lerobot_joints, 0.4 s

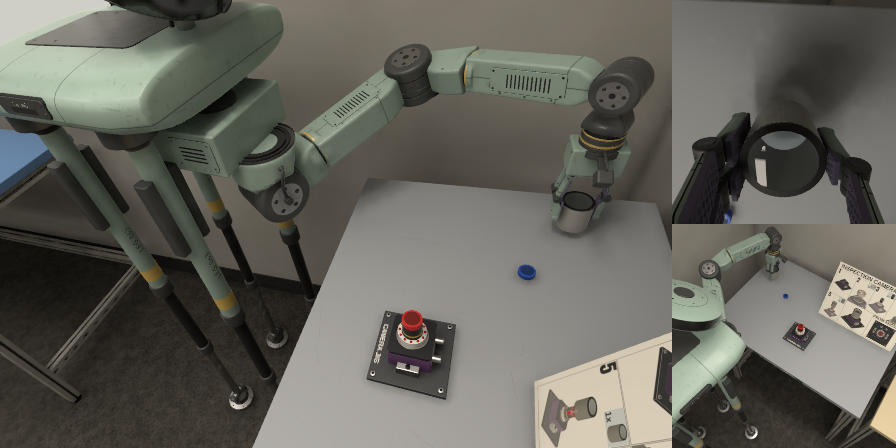R joints -62 107 88 79 73 95 63, 770 201 58, 0 0 -100, 99 15 0, 55. Torso joints 616. Base. Camera 661 -483 624, -39 62 -68, 90 42 -14
{"j1.pos": -61.5, "j2.pos": 107.3, "j3.pos": 88.2, "j4.pos": 79.4, "j5.pos": 73.0, "j6.pos": 94.9, "j7.pos": 62.6, "grip.pos": 46, "t1.pos": 616.1, "forward.pos": 0.0, "left.pos": 0.0, "turn_left.pos": 0.0}

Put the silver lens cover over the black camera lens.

{"j1.pos": -63.8, "j2.pos": 116.0, "j3.pos": 85.4, "j4.pos": 92.8, "j5.pos": 63.7, "j6.pos": 93.2, "j7.pos": 14.3, "grip.pos": 39, "t1.pos": 616.6, "forward.pos": -0.2, "left.pos": 0.0, "turn_left.pos": 0.0}
